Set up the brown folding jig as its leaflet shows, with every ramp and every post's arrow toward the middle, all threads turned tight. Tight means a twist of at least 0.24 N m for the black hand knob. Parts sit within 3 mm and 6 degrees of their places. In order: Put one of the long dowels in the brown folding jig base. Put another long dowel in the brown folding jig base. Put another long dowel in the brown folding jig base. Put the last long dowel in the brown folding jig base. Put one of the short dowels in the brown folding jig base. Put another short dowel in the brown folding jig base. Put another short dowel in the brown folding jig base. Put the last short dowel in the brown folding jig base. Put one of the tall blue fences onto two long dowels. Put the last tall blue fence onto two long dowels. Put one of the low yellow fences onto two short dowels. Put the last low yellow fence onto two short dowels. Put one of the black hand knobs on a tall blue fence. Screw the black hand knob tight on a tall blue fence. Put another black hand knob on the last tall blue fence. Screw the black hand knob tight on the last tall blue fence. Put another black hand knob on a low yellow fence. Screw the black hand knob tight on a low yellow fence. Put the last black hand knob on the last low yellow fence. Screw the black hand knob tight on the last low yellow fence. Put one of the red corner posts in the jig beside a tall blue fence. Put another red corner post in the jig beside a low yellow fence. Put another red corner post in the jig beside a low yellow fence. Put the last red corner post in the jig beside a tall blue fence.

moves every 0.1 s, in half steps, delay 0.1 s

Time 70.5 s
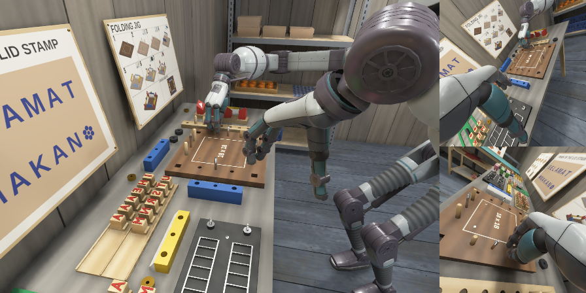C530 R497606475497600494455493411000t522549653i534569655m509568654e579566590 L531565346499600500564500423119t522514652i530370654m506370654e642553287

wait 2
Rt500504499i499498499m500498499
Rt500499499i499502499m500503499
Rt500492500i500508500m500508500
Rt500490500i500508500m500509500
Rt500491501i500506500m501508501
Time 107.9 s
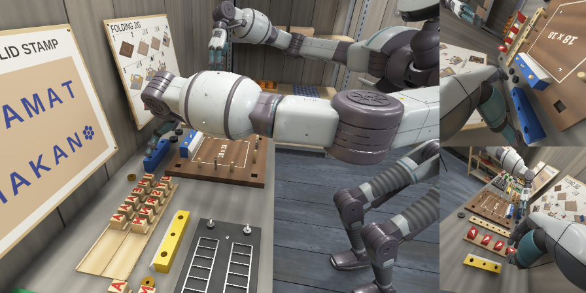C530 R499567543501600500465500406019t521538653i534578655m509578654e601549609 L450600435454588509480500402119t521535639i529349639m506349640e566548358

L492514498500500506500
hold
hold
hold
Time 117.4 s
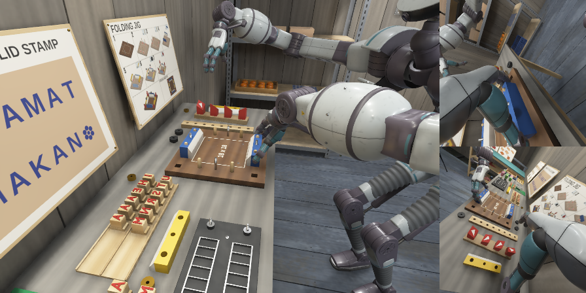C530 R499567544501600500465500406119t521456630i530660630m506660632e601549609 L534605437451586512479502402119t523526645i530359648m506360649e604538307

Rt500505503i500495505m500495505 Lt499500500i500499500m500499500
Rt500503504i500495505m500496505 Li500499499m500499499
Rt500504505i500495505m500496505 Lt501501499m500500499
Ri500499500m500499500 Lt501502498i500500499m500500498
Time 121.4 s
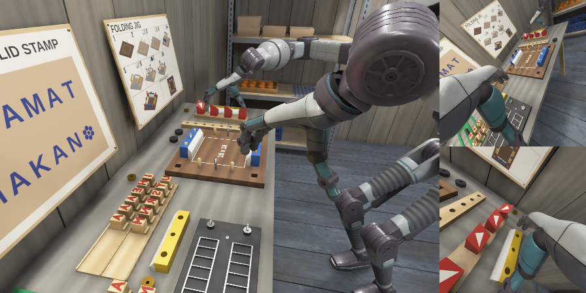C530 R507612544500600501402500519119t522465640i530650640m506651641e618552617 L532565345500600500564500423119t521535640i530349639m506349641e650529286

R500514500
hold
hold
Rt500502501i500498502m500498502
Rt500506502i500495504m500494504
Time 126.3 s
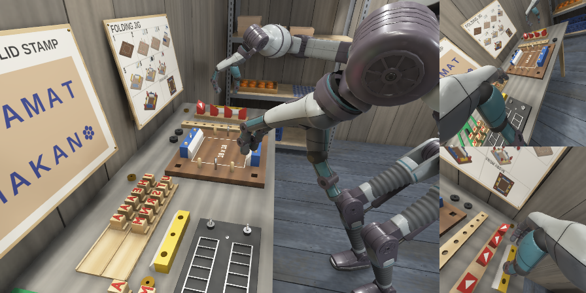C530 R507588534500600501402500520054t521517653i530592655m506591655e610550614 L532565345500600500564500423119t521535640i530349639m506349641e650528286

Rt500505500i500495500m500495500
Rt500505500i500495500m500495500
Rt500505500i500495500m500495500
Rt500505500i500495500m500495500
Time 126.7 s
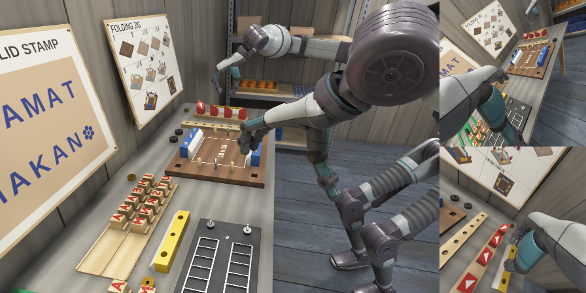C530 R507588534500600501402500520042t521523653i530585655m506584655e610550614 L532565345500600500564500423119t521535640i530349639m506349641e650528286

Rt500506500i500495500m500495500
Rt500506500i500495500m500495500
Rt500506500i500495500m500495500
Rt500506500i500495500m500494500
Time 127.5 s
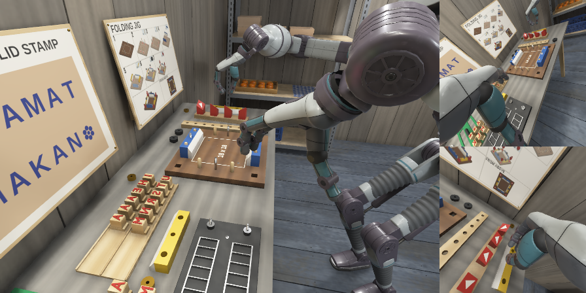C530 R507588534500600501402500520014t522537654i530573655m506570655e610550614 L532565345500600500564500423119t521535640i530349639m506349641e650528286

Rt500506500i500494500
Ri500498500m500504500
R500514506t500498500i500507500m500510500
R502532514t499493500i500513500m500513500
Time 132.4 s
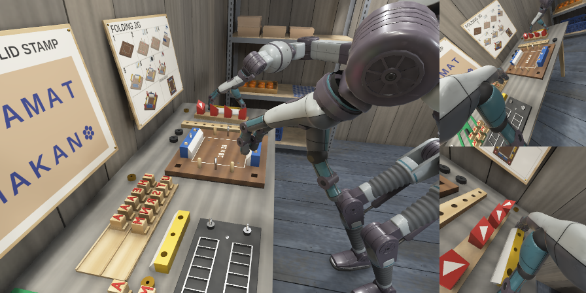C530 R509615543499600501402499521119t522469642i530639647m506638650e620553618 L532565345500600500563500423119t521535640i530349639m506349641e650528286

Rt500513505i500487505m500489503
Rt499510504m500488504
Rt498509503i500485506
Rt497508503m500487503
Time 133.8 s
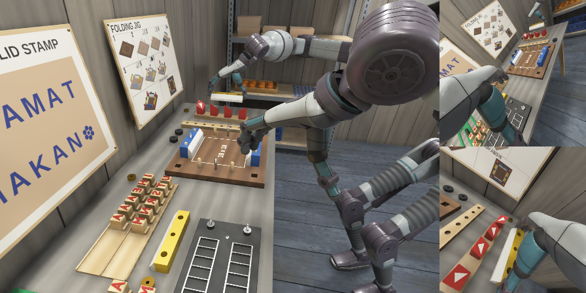C530 R509594539499600500402499521119t522473644i530640648m506638651e616550616 L532565345500600500563500423119t521535640i530349639m506349641e650528286

R500468402502498498500
R501488394t497505501i499486505m501486503
R501496390e410516442
R501500390500500500500e414512440
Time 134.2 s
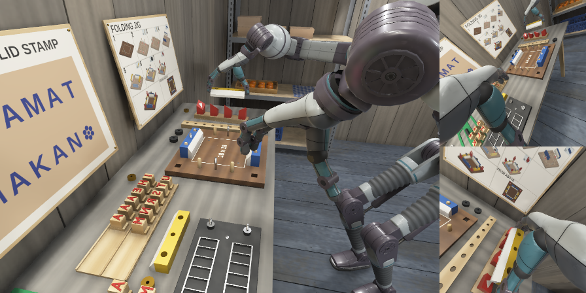C530 R509585519500600501402500521119t522473644i530640648m506639651e599553608 L532565345500600500564500423119t521535640i530349639m506349641e650529286

R503500392i500483505e416514434
R503502394e418518428
R501502394t497505501i499485505e420514422
R501508394e426512422
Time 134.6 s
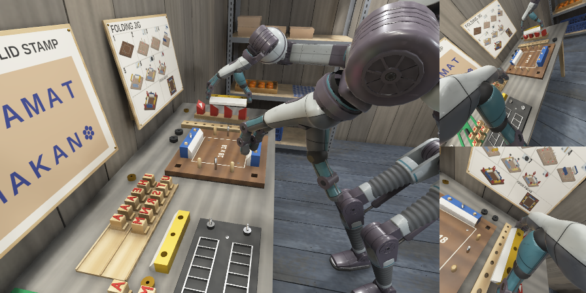C530 R509586495500600501402499521119t522473644i531640648m507639651e581556593 L532565345500600500564500423119t521535640i530349639m506349641e650528286

R500518402500498500500e436516424
R500534424t497505501i499484506m500485503e456522442
R502544448e474524462
R502542474e490520482
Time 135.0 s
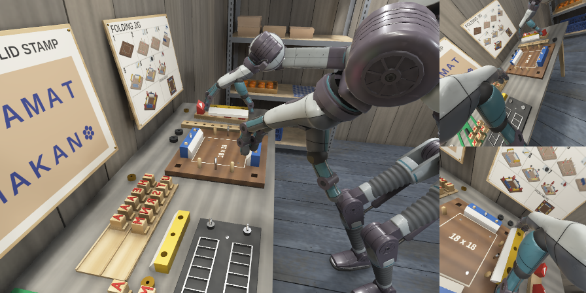C530 R509590475500600501402499520119t522474645i530640648m506639651e567560578 L532565345500600500564500423119t521535640i530349639m506349641e650528286

R500532492e500516496
R500518498e502506500
Re502502502
hold
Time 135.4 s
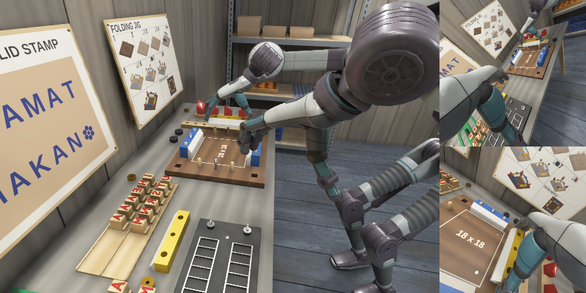C530 R509597471500600501402499520119t522474645i530641648m506639651e565563575 L532565345500600500563500423119t521535640i530349639m506349641e650528286

hold
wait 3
R500500500
R498502502500500502500
R498502502500498504500
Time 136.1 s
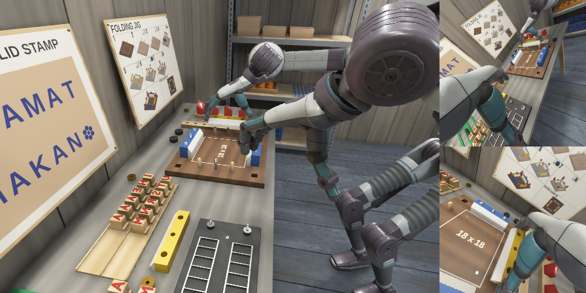C530 R509597471499600501402499520119t522474645i530641648m506639651e566563575 L532565345500600500564500423119t521535640i530349639m506349641e650528286

hold
R502502500
R500506500i500482505
R500510500
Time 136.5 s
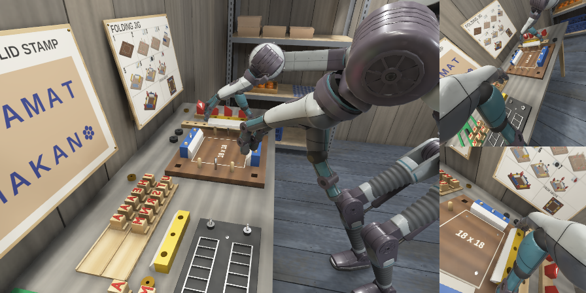C530 R509598471498600501402498519119t522474645i530641648m506639651e566564576 L532565345500600500564500423119t521535640i530349639m506349641e650528286

R500512500
R500512500
R500510500
R500510500
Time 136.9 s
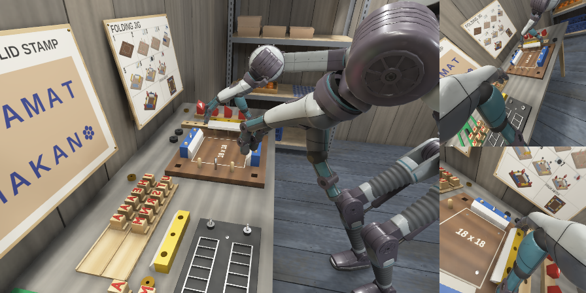C530 R509600471498600501402498519119t522474645i531640648m506639651e567565576 L532565345500600500564500423119t521535640i530349639m506349641e650528286

R500510500
R500508500
hold
hold
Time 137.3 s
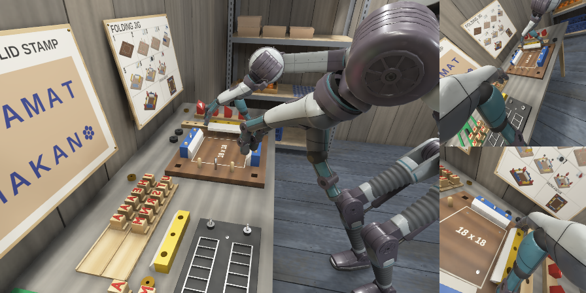C530 R509602471498600501402498519119t522474645i531640648m506639651e567566576 L532565345500600500564500423119t521535640i530349639m506349641e650528286

hold
R500516500
R500532500
R500536500
R500528500e502504500
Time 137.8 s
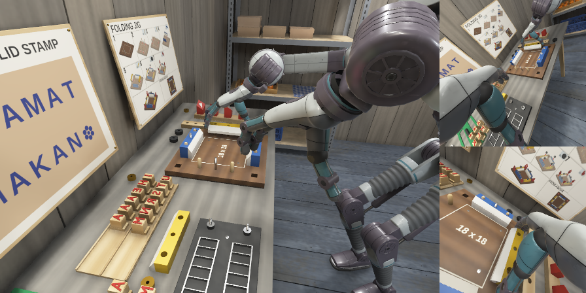C530 R509606471498600501402498519119t522474645i531640648m506639651e567568576 L532565345500600500564500423119t521535640i530349639m506349641e650528286

R500514500e502502502
R500502500
hold
hold
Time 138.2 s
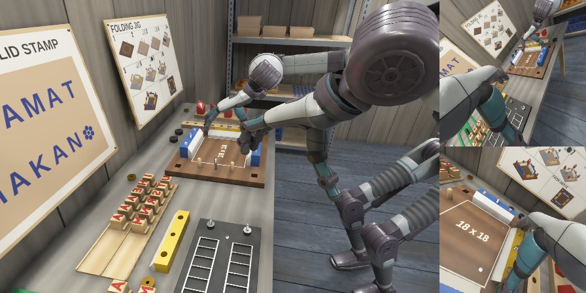C530 R509610471498600501402498519119t522474645i531640648m506639651e568569577 L532565345500600500564500423119t521535640i530349639m506349641e650528286

R500476500t498503502i500491504m500493502 L504498476
R500450494500498500500t499500500i500500501m500500501 L508494450
R494432470502490502500i500500499m500501500e478468482 L514490426
R488432446502482504500t498500499i500500499m500500499e466466460 L516490408
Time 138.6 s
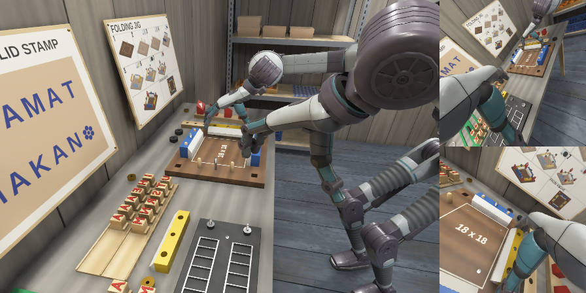C530 R508604471498600501402498518119t522472644i531641648m506640652e567567576 L532564340500600500563500423119t521535640i530349639m506349641e652529285

R480452420502476504500t499499499i500502498m500500498e460480446 L516490398
R476478404502472504500t498497498i500504497m500505496e458492434 L517494402
R475492396502470504500t500493496i499507495m500509492e460498430 L512498414
R475496396502466506500t502492495i499508494m500510491e464498430 L510504432
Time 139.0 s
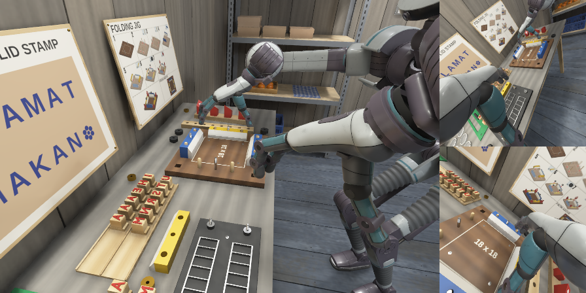C530 R504594455495600502400495501119t520471643i531642646m506641649e559562565 L536562319499600501563501423119t521535640i530349639m506349641e658531284

R475500396502464506500t502495497e468500434 L508512456
R477502396502462506500t501499499e472502436 L504518476
R475502396502460506500e476500438 L500512488
R475502396504458508500e478500436
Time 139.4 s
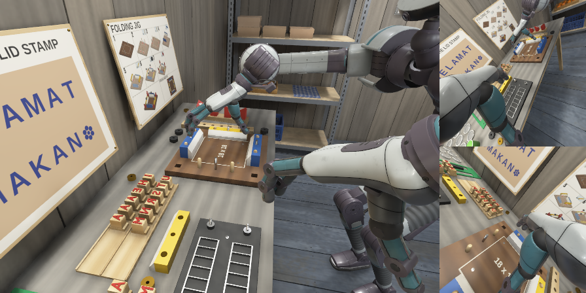C530 R499594432491600503404492475119t522464639i530650640m506651641e551562550 L538565309500600501563501423119t521535640i530349639m506349641e660533283

R475500396504458508500e478496432
R475500396504458506500e480494430
R475502396504456506500e482494426
R475502396506456506500e484494422
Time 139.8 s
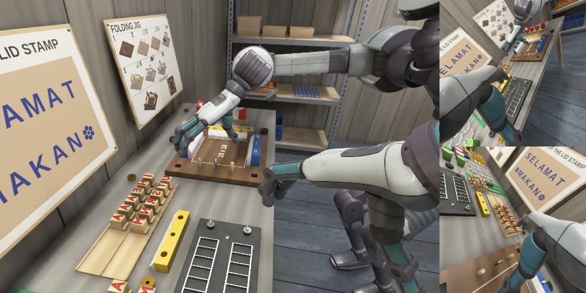C530 R492594410486599504417491445119t522464639i530650640m506651640e546560534 L537565308500600500564500423119t521535640i530349639m506349641e660533283

R475502396506458506500e486492416
R475500394506460506500e490490412
R475500394506462506500e494490408
R475502396506462506500e497490398
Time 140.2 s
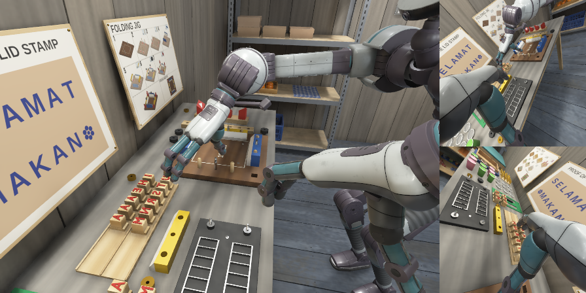C530 R487594387482598506439493421119t522464639i530650640m506651640e543557514 L537565308500600500564500423119t521535640i530349639m506349641e660533283

R475504396506464504500e503490394
R473508396506468504500e511492386
R475518400506470504500e517496382
R476532408504474504500e523502390 L502500500
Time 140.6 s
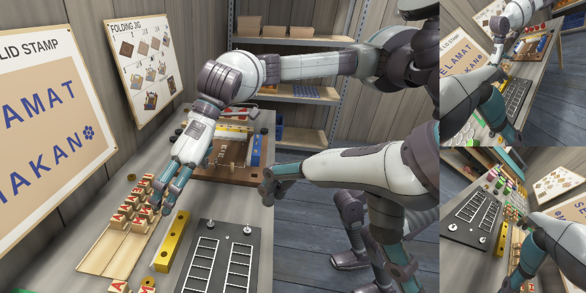C530 R481594364478597506462497408119t522464639i530650640m506651640e543554490 L537565308500600500564500423119t521535640i530349639m506349641e660533283

R482550432504480504500e520498416
R488558460502486504500e512492450
R494550482500492504500e506496482
R496536496500496502500e504502498
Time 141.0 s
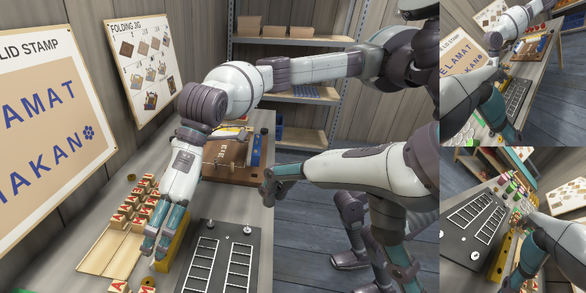C530 R477603349476597506478501403119t522464639i530650640m506651640e547553470 L538565308500600500564500423119t521535640i530349639m506349641e660533283

R500520502
R500508502
hold
hold
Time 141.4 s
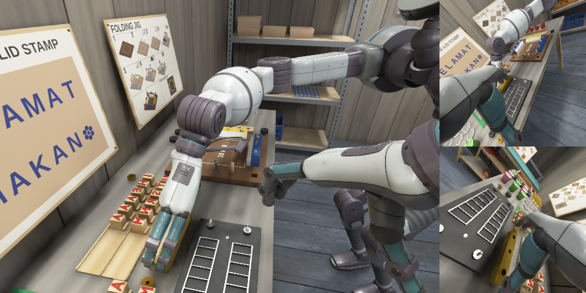C530 R476608348475597506479501402119t522464639i530650640m506651640e547553470 L538565308500600500564500423119t521535640i530349639m506349641e660533283

hold
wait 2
R500518500500498500500
R500534502500496502500
R500536502
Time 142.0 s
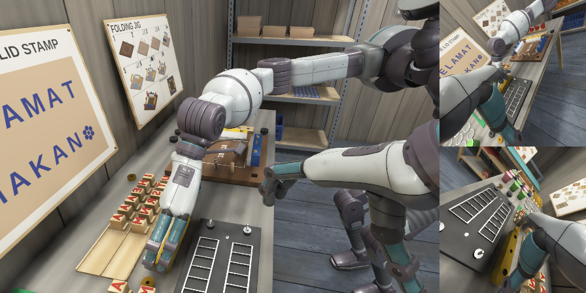C530 R477611348475597506480501402119t522464639i530650640m506651640e547554470 L538565308500600500564500423119t521535640i530349639m506349641e660533283

R498524500
R500514500
hold
hold
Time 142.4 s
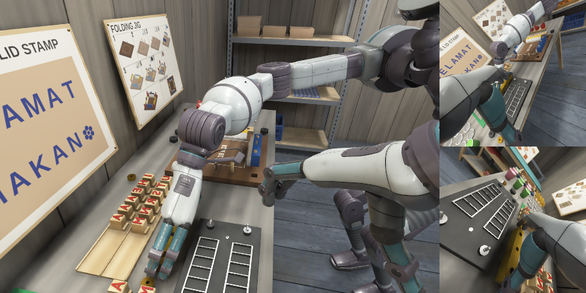C530 R476615348474596505481500402119t522464639i530650640m506651640e548558470 L538565308500600500564500423119t521535640i530349639m506349641e660533283

hold
Rt500503502i500496503m500496503
Rt500505503i500494504m500495504
Ri500495504m499495504
Ri500496504m499495504
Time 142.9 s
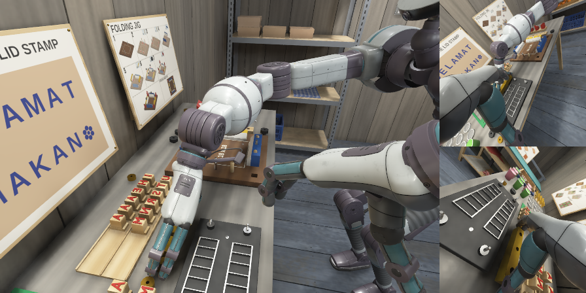C530 R476615348474596505481500402119t522467641i530646643m506647644e548558470 L538565308500600500564500423119t521535640i530349639m506349641e660533283

Rt499496498i500496504m500495504
Ri500499500m500495504
Rm500494504
Rm500494503
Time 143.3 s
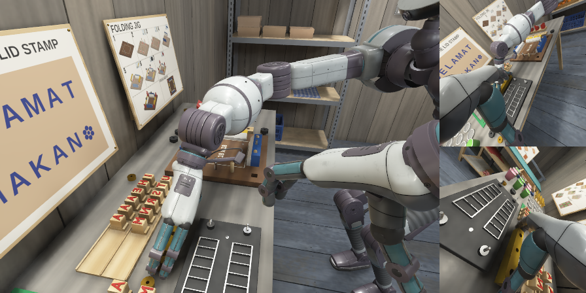C530 R476615348474596505481500402119t521465640i530643646m506641649e548558470 L538565308500600500564500423119t521535640i530349639m506349641e660533283

Ri499500500m500499500
Rt500505503i500496502m500498500
Rt501511505i500492503m500496500
Rt501514507i500490504m500494501
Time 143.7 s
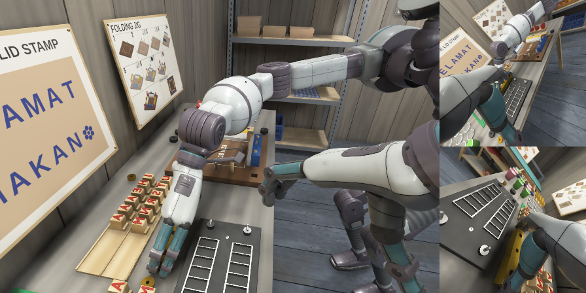C530 R476615349474596505481500402119t521466641i530641646m506638650e548558470 L538565308500600500564500423119t521535640i530349639m506349641e660533283

Rt500511505m500493501
Rt499512504i500489505m500489503
hold
Rt498509503i500487505m501488503
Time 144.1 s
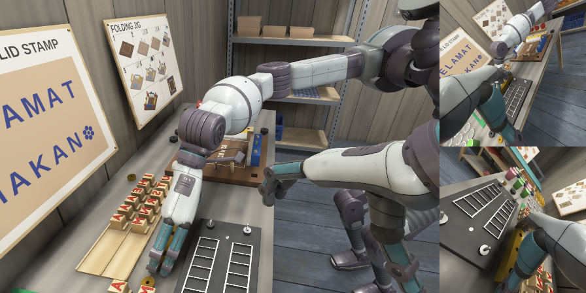C530 R476615349474596505481500402119t523474644i530641647m505639650e548558470 L538565308500600500564500423119t521535640i530349639m506349641e660533283

Rt497507502m501487503
hold
Rt496506502i498486505
R500488500500502500500
R500466504500506500500
R506444518500518500500e488458528
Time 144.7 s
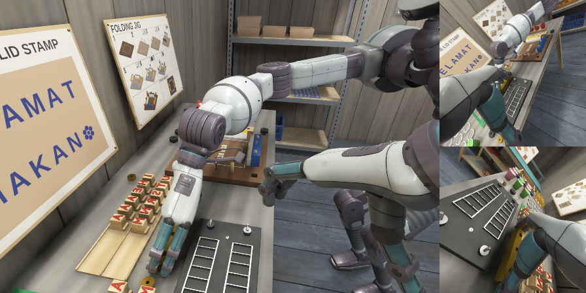C530 R476615348474596505481500402119t522474645i531640647m505639651e547558471 L538565308500600500564500423119t521535640i530349639m506349641e660533283

R516432538500534500500e482440552
R520436562500548500500
R526456578500558498500t496506502m502487503
R528474586500564498500
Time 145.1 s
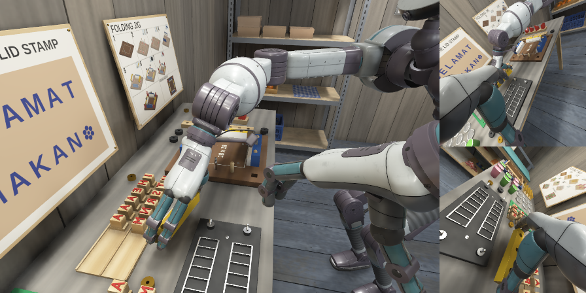C530 R479602357475596511458499409119t522474645i531640647m505639651e544547481 L538565308500600500564500423119t521535640i530349639m506349641e660533283

R528484588502568498500e494462554
R526488590502570498500e496466538
R526488590504572498500t497505501m502487502e498474524 L500500500
R528490590504570498500e500478522
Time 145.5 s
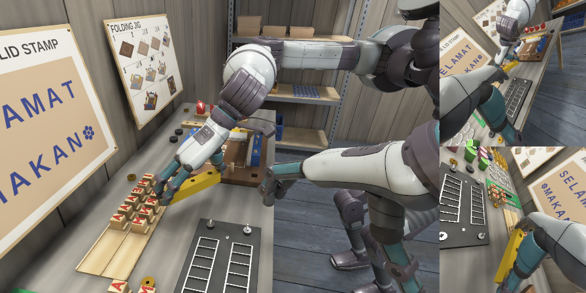C530 R485597376484597520419498441119t521473645i531640647m505639651e542539494 L538565308500600500564500423119t521535640i530349639m506349641e660533283

R526488592504570498500e500482520
R526488592504566498500i498496501m502485502e500486522
R528494590504558498500t497504501i499502499e498496524
R526496582504548498500e500496530
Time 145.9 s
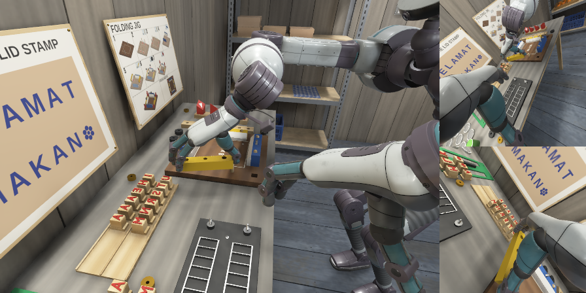C530 R492595397496597525401499489119t521475645i530629651m506639651e542536500 L538565308500600500564500423119t521535640i530349639m506349641e660533283

R520502570504536496500e500502528
R514508550504522496500e500504522
R512520530504512496500
R506516512
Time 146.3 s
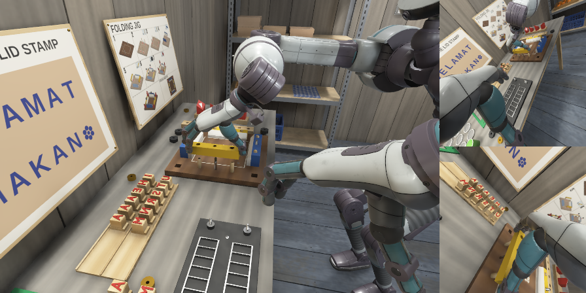C530 R497595412503597525401499517119t520475645i530630650m506639651e542537507 L538565308500600500564500423119t521535640i530349639m506349641e660533283

R502508504
hold
hold
hold
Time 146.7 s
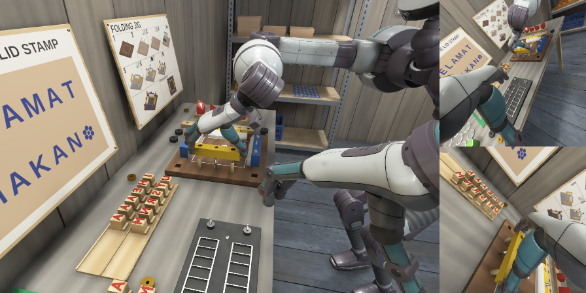C530 R498597414505596526402500519119t520475645i530630650m506639651e542538508 L538565308500600500564500423119t521535640i530349639m506349641e660533283

Rt499504501m501484503
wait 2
R500498496498496504500
R500496492496492506500
R500496492496488508500
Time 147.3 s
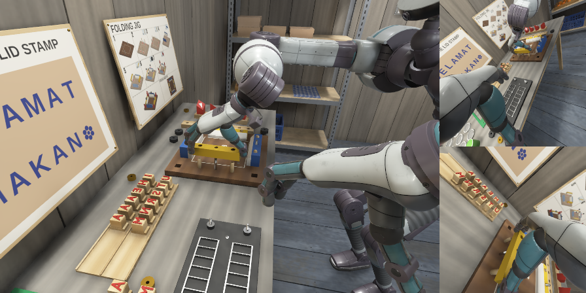C530 R498597413504596526402499518119t522475645i530630650m506639651e542538508 L538565308500600500564500423119t521535640i530349639m506349641e660533283

R500496494496488508500
R500498498
hold
hold
